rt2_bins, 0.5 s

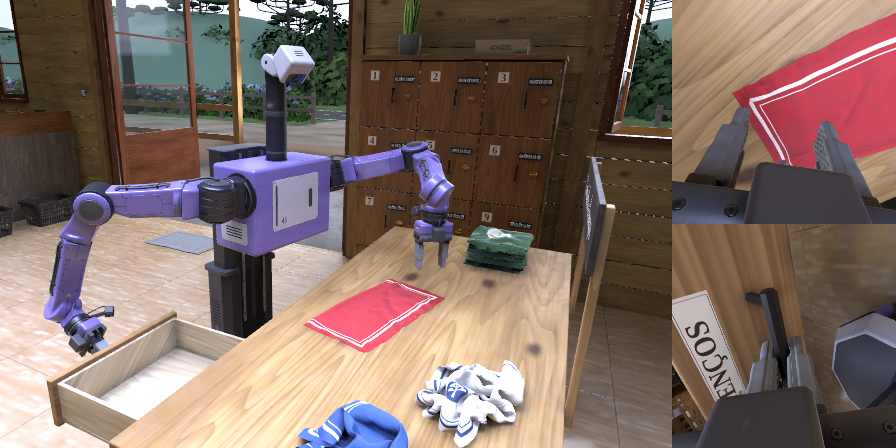R -90 -482 689, 82 15 -55, -54 -10 -83, 12. L 504 150 930, 0 0 -100, -64 -77 0, 60. Base. Camera 1022 -1008 1414, -57 77 -29, 80 60 2

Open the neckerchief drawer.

0 123 127 128 128 128 128 254 126 125 130 128 127 128 93 128 128 128
